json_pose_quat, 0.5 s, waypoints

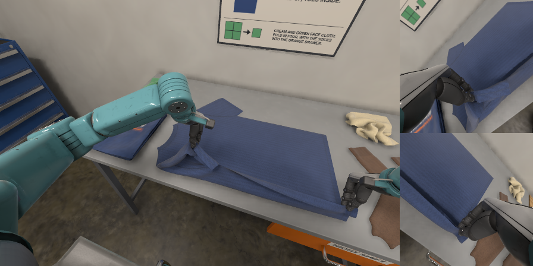R 470 -309 892, -35 0 -94, 94 1 -35, 0, tips 13 37 125, 22 49 125, 4 50 125. L 469 169 977, -22 0 -98, -98 0 22, 0, tips 15 -39 125, 22 -52 126, 3 -47 124. Base. Head 20 46. Camera 135 28 1392, 66 24 -72, 34 -94 0
{"right": {"position": [0.470, -0.309, 0.892], "rotation": [0.124, -0.693, -0.699, 0.125], "gripper": 0.000, "thumb": [0.013, 0.037, 0.125], "index": [0.022, 0.049, 0.125], "middle": [0.004, 0.050, 0.125]}, "left": {"position": [0.469, 0.169, 0.977], "rotation": [0.078, 0.703, -0.702, -0.077], "gripper": 0.000, "thumb": [0.015, -0.039, 0.125], "index": [0.022, -0.052, 0.126], "middle": [0.003, -0.047, 0.124]}, "base": [0.000, 0.000, 0.000], "head": [0.350, 0.798]}

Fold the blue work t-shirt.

{"right": {"position": [0.487, -0.308, 0.889], "rotation": [0.145, -0.689, -0.695, 0.145], "thumb": [0.021, 0.078, 0.102], "index": [0.017, 0.023, 0.111], "middle": [0.005, 0.037, 0.118]}, "left": {"position": [0.518, 0.168, 0.959], "rotation": [0.081, 0.703, -0.702, -0.079], "thumb": [0.021, -0.082, 0.101], "index": [0.018, -0.023, 0.111], "middle": [0.006, -0.036, 0.117]}, "head": [0.352, 0.797]}
